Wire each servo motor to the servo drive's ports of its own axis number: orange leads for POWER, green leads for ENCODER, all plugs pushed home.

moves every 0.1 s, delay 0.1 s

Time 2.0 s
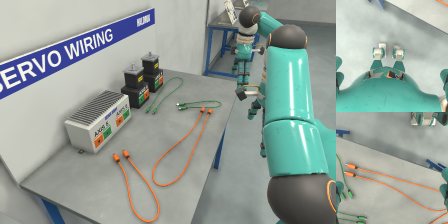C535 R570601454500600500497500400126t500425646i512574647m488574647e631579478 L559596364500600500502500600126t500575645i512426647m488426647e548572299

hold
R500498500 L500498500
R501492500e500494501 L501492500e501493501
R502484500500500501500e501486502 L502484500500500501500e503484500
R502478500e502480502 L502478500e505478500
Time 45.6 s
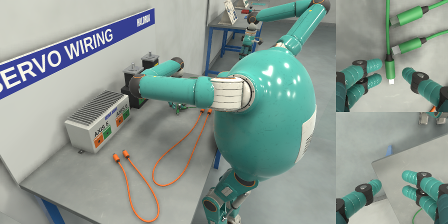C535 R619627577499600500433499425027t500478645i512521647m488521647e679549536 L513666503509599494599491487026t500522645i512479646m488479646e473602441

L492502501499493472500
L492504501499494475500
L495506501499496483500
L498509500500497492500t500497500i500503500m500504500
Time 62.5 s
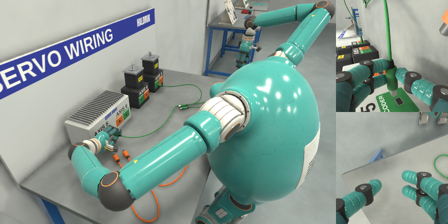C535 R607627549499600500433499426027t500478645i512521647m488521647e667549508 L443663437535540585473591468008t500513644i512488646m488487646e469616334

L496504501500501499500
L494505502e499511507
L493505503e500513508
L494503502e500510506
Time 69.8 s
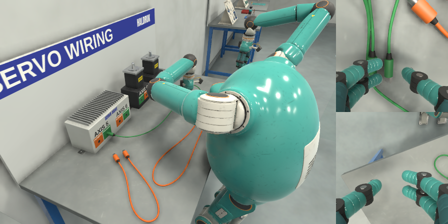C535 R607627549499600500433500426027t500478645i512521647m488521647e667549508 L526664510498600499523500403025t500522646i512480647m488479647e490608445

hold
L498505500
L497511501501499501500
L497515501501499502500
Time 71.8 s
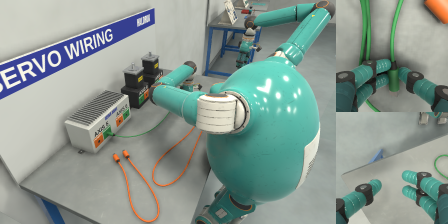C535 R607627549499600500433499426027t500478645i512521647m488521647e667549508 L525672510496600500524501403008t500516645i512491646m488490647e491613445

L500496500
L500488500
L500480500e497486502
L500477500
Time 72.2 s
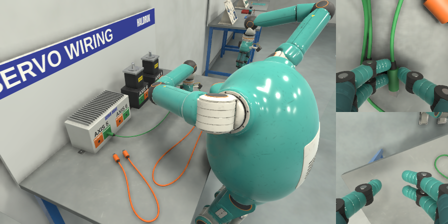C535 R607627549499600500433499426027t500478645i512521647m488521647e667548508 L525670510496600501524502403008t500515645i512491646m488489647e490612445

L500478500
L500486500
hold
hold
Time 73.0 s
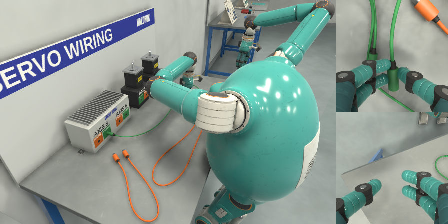C535 R607627549499600500433499426027t500478645i512521647m488521647e667549508 L524660510496600501523502403008t500515645i512491646m488489647e489606445

L486476488501506500500
L479477481504509501500
L472482475506512501500
L465490470509515501500
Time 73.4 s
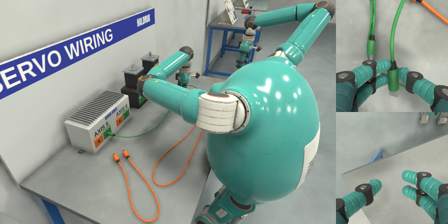C535 R607627549499600500433499426027t500478645i512521647m488521647e667548508 L516651504495600506512506401008t500515645i512491646m488489647e481602440

L461497466511516500500
L459501464512516500500
L458502464512517499500e466506430
L458502464512517498500
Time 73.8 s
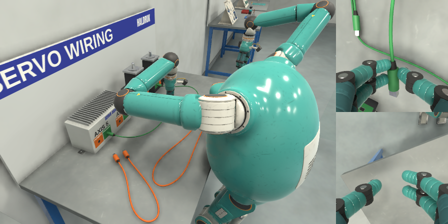C535 R607627549499600500433499426027t500478645i512521647m488521647e667549508 L499649489499597524488523404008t500515645i512491646m488489647e463605417

L458502465512517497500
L458504466512516497500
L459505470511515497500
L463509478509513497500
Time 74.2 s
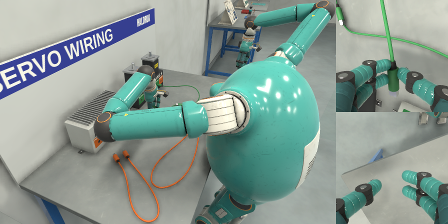C535 R607627549499600500433499426027t500478645i512521647m488521647e667549508 L481650475512591539467541415008t500515645i512491646m488489647e454608385

L467514488507510498500
L472520498504506498500
L476523505502503499500
L479521507
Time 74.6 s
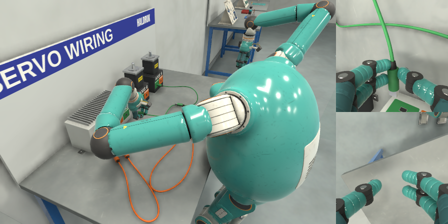C535 R607627549499600500433499426027t500478645i512521647m488521647e667549508 L468657471521587545458550424008t500515645i512491646m488489647e454611370

L481516507500501500500
L486509506
L491505504
L495502502
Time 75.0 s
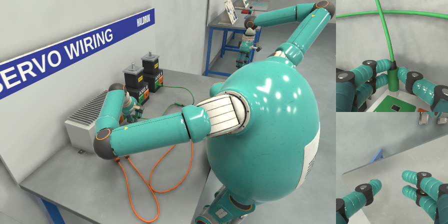C535 R607627549499600500433499426027t500478645i512521647m488521647e667549508 L461663474522587545457550425008t500515645i512491646m488489647e455615373

hold
hold
hold
hold
L498500501
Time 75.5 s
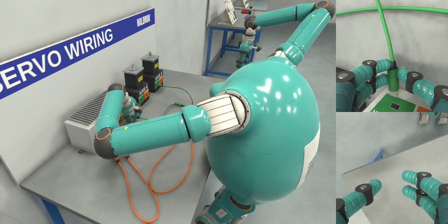C535 R607627549499600500433499426027t500478645i512521647m488521647e667549508 L460664474522587545457550425008t500515645i512491646m488489647e455615374

L495500503
L493500504500501500500
L491500503499501501500
L492500502
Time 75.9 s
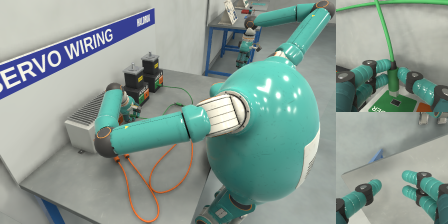C535 R607627549499600500433499426027t500478645i512521647m488521647e667549508 L458664476522587545456550425008t500515645i512491646m488489647e455615375

L495500502
L498500501
hold
hold
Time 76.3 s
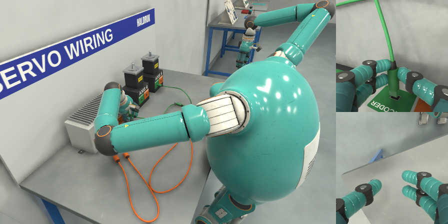C535 R607627549499600500433499426027t500478645i512521647m488521647e667549508 L456664476522587544456549425008t500515645i512491646m488489647e455615377

hold
L499501500
L498501500500500499500
L497501501
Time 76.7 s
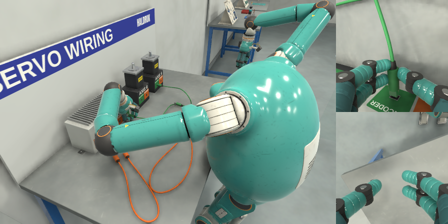C535 R607627549499600500433499426027t500478645i512521647m488521647e667549508 L455664476522587544456549425008t500515645i512491646m488489647e455615377

L497500501
L497500502500499501500
L496500502501499502500
hold
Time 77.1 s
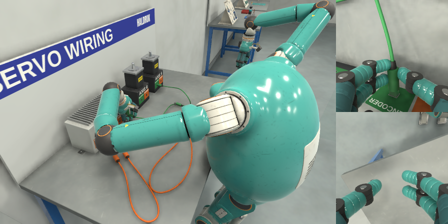C535 R607627549499600500433499426027t500478645i512521647m488521647e667549508 L454664477521587544457549424008t500515645i512491646m488489647e455615378

hold
hold
hold
hold
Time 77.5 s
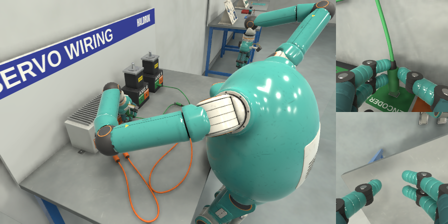C535 R607627549499600500433499426027t500478645i512521647m488521647e667549508 L454664477521587545456549425008t500515645i512491646m488489647e455615377

hold
L496500502500499501500
L494501503501498502500
L492500503
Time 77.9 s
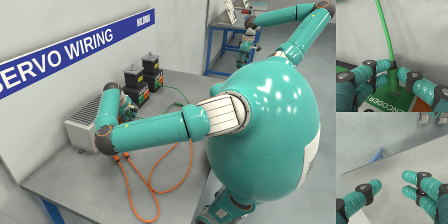C535 R607627549499600500433499426027t500478645i512521647m488521647e667549508 L454664477520587545457549424008t500515645i512491646m488489647e455615378

L491500503
L490500504
L489500504
L489500504
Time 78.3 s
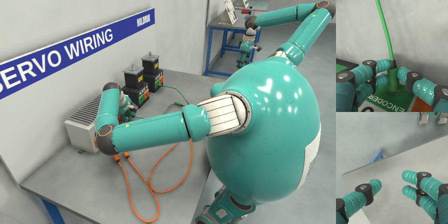C535 R608627549499600500433499426027t500478645i512521647m488521647e667549508 L453664478520587545457549424008t500515645i512490646m488490647e455615378

hold
L492500502
L495500501
L497500500
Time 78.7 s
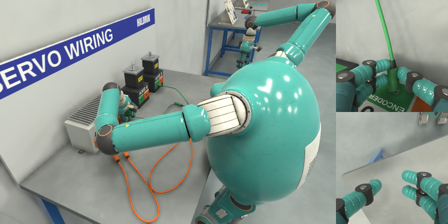C535 R607627549499600500433499426027t500478645i512521647m488521647e667549508 L453664478519587545457549424008t500515645i512490646m488490647e455615378

L498500500
L498500500
L498500500
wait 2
L496500501
